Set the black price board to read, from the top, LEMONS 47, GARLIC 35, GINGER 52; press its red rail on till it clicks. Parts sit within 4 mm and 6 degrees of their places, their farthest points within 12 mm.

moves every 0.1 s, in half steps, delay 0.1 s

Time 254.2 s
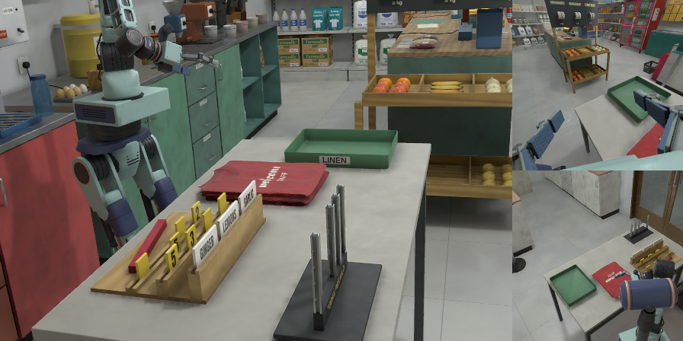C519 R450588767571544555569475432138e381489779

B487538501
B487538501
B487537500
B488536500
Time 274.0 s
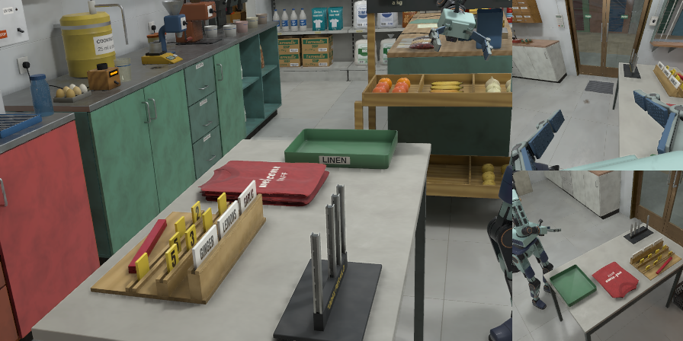C519 R644581709488544411403475501138e702481748

hold
hold
B501501500
B501503499
B502505498
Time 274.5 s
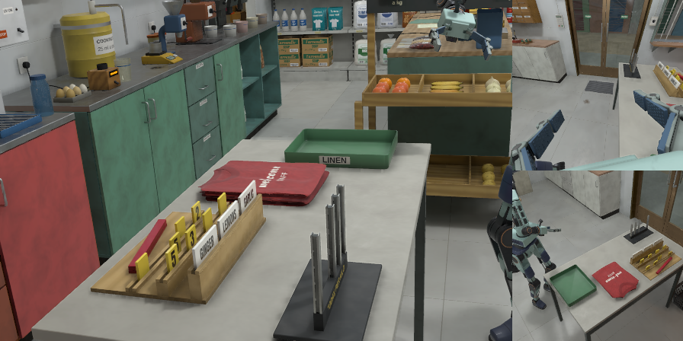C519 R644581708488544411403475501138e702481747

B504507497
B505508497
B506510496
B507512496
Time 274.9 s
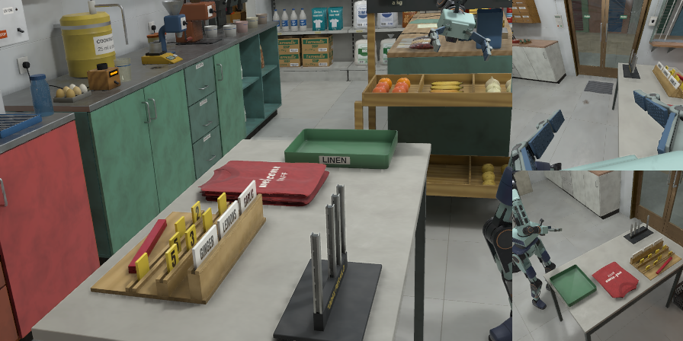C519 R643581706487544411403475502138e701481744

B508515495
B509516494
B510518493
B512519493
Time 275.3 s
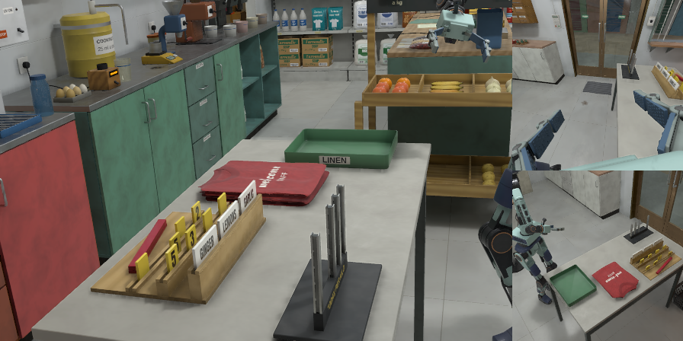C519 R640581700485544411403475503138e698481737

B512521492
B513523492
B514524491
B515526490
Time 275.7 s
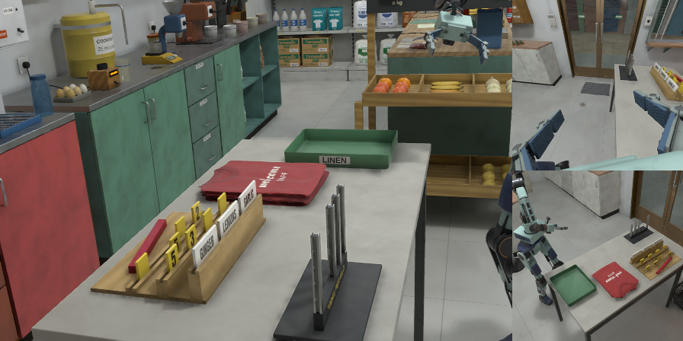C519 R635581692483544412403475506138e694481727

B516527490
B517529490
B517530489
B518531488
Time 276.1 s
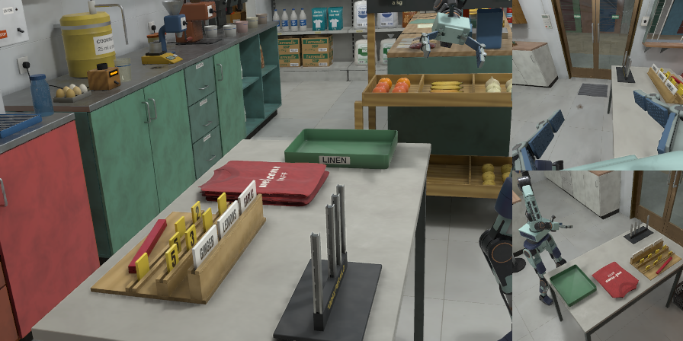C519 R629581682481544412404475509138e689481714

B519532488
B519534488
B520535487
B521536487
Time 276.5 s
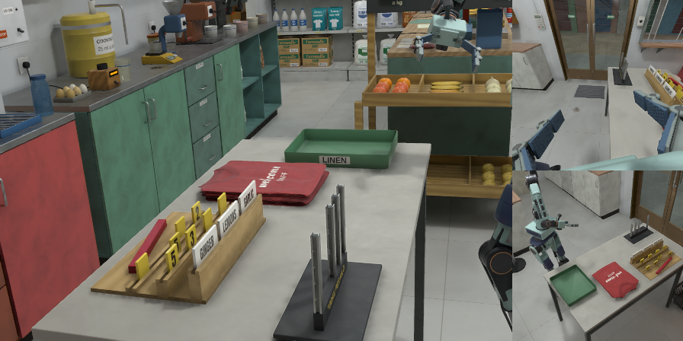C519 R621581670477544413404475512138e682481700

B521536487
B522537486
B522538485
B522539485
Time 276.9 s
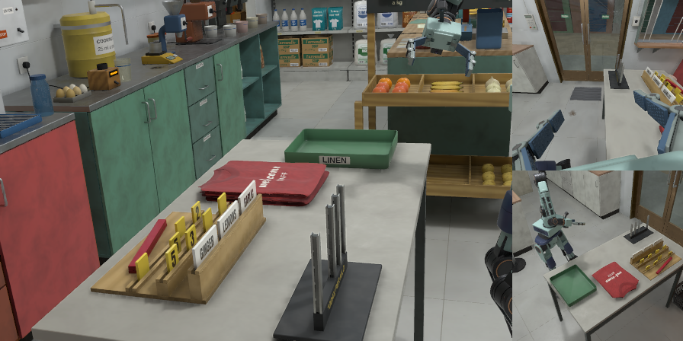C519 R612581657474544414405475516138e674481684

B523539486
B523539486
B523539485
B523540485
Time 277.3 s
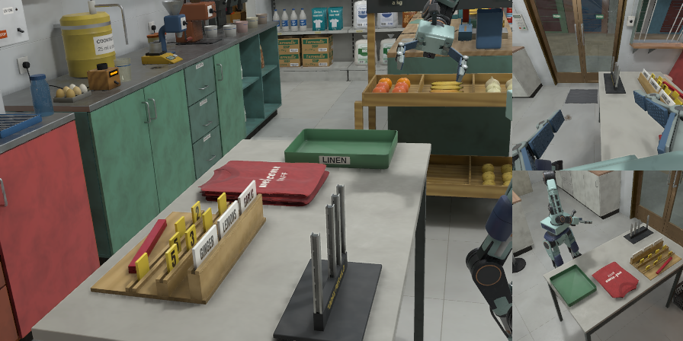C519 R601581644470544415405475521138e665481668

B523540485
B524540485
B524540485
B523540486
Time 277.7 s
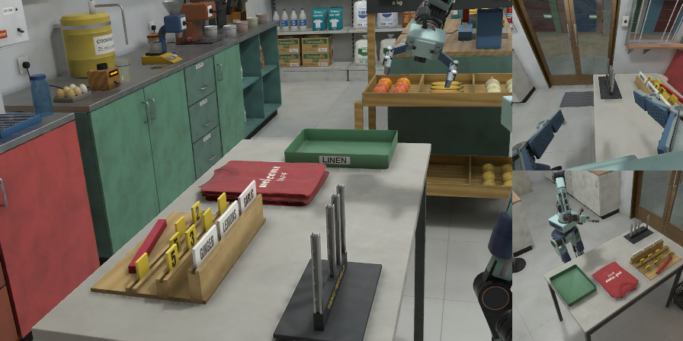C519 R590581630466544417406475525138e655481652

B523540486
B523540485
B523539485
B522538486
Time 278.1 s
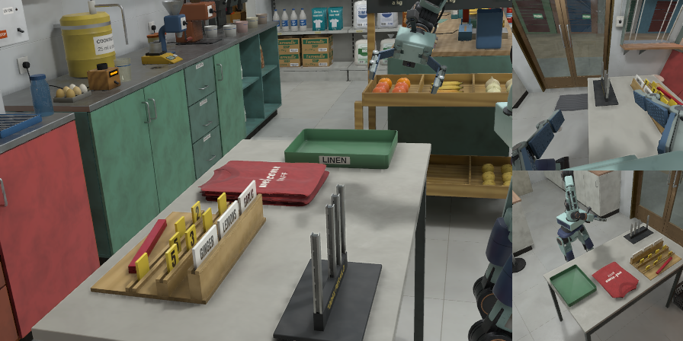C519 R578581618462544419408475529138e644481636

B522538486
B522537486
B521536486
B521536487
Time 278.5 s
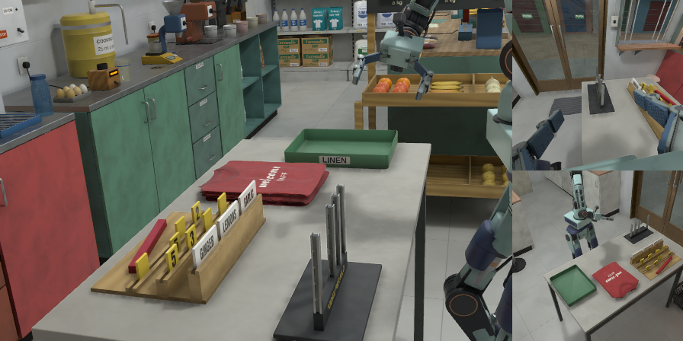C519 R566581606459544420409475533138e633481622

B520535487
B520534488
B519533488
B518532488
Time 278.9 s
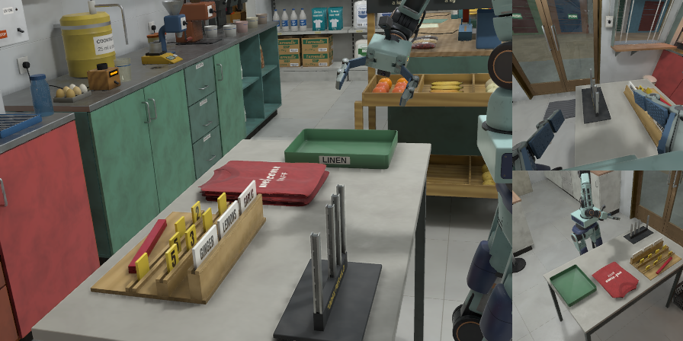C519 R555581596456544422410475537138e622481610

B518531488
B517529489
B516527490
B515526490
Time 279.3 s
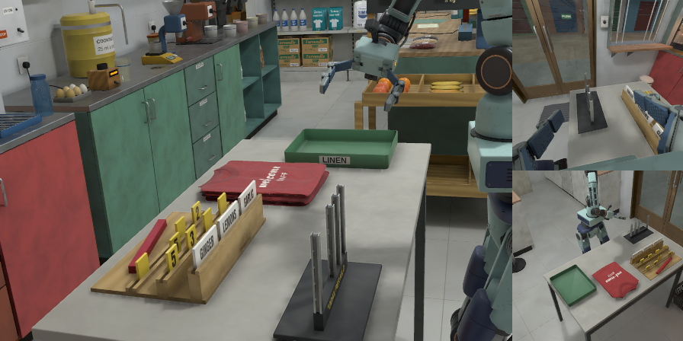C519 R545581588453544423412475540138e613481599

B514525491
B514524492
B513522492
B511520492
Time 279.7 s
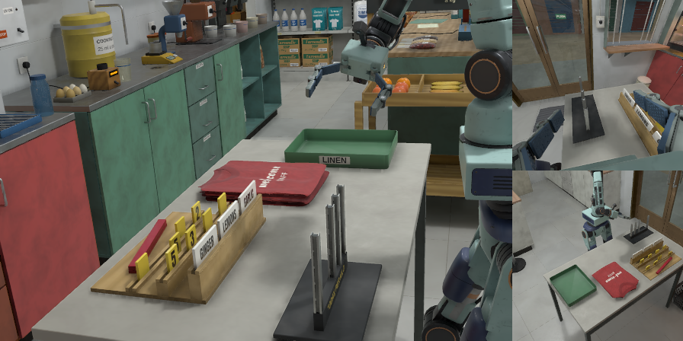C519 R537581581451544425413475542138e605481591

B510518493
B510517494
B509515495
B507513495
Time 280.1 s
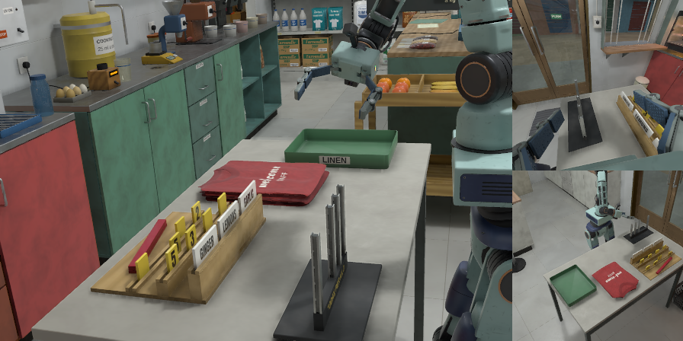C519 R531581577450544426414475544138e600481586

B506511496
B505509497
B504507497
B503506498
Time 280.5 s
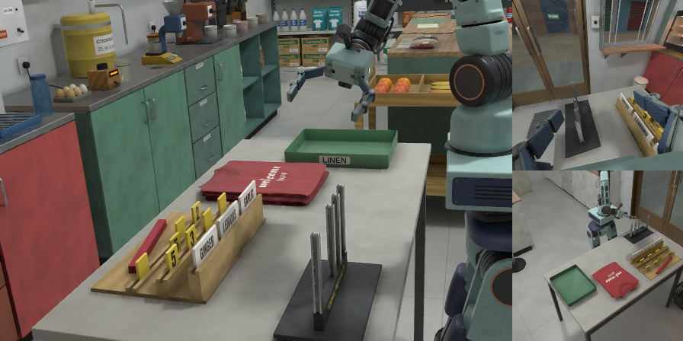C519 R527581574449544426414475545138e597481582

B502504499
hold
hold
hold
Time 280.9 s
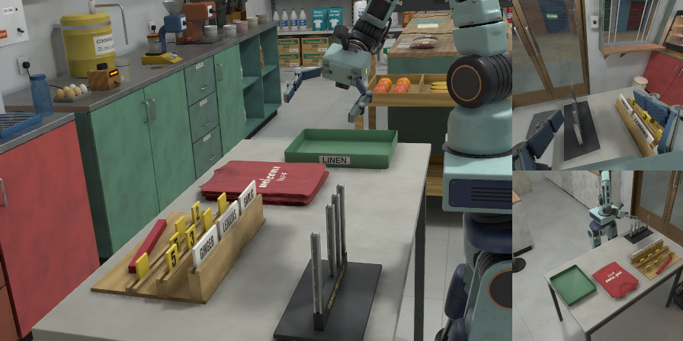C519 R526581573449544426414475545138e596481582

hold
R487508495507500496460
R472520490513500491460
R453532481522500485460
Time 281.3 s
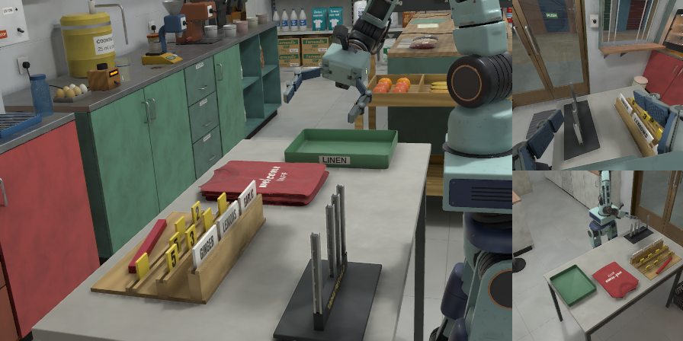C519 R524582573450548428414476544132e595481580

R440544476528500481460
R428550472530500480460
R418556468531502479460
R415558468531502479460
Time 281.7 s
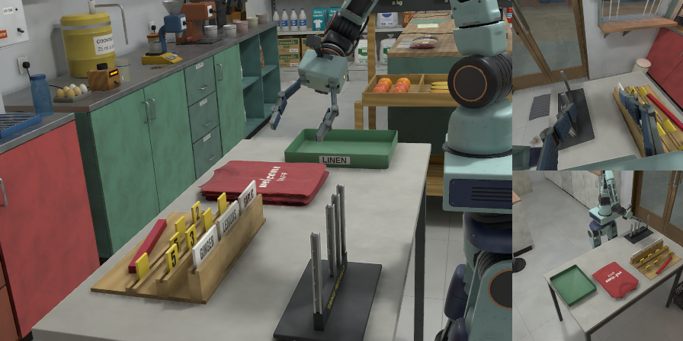C519 R511592568458567439410480539078e590482578

R415558468531500479460
R415558468530500480472
R414556466531502481500
R415556468531502481500
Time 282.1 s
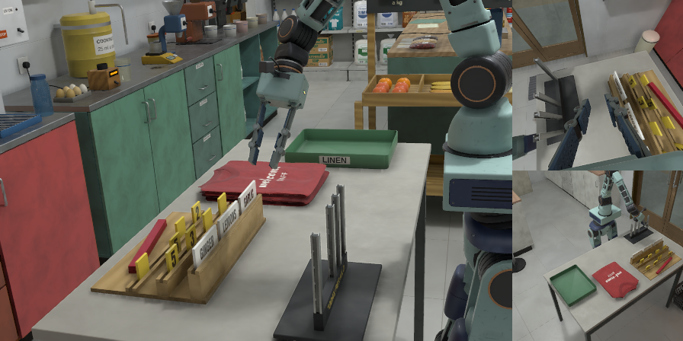C519 R492604561472585456407487535028e573487578

R417558467531502481500
R415562468533502480500
R419560470533500480500
R433558476531500481500
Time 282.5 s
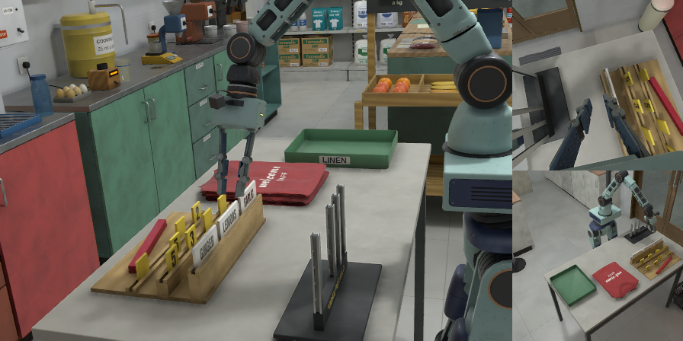C519 R473617554486596478406494533028e551499566

R446554481531500481500
R465542488526500485500
R481528493518500490500
R493512500509502496500
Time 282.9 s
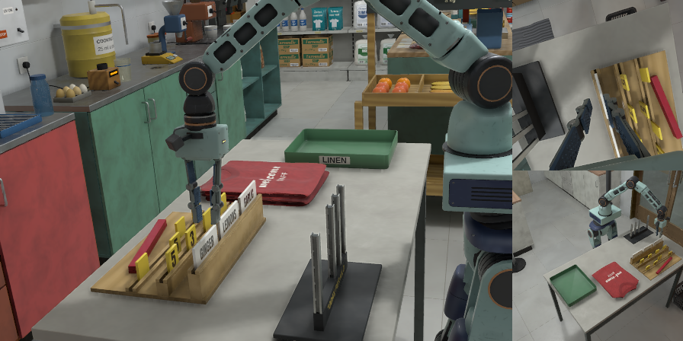C519 R463627550499600497405500532028e538513554

hold
R498500501500500500500
hold
hold
